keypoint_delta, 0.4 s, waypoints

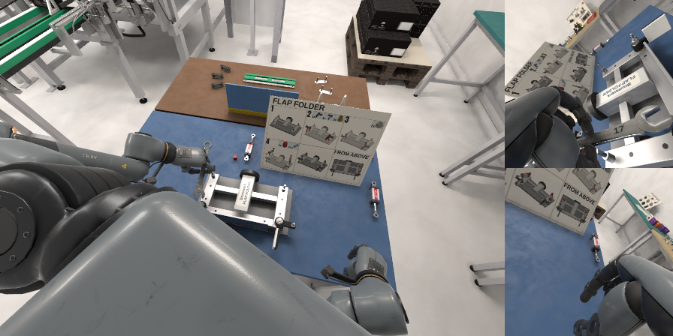R 275 615 68, 1 100 0, 65 0 76, 12, tips 17 27 124, 25 66 125, 6 44 74, -13 40 67. L -172 606 366, 13 98 15, -98 16 -15, 4, tips 18 -30 107, 25 -58 109, 6 -44 67, -13 -42 59. Base. Head 36 58. Camera 743, 0 85 53, 100 0 0

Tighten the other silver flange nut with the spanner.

R501499501502501502496501496t500500500i500500499m500500499r500500499 L528502491517501467508501458t500498500i499505497m500500500r500500501 B500500500
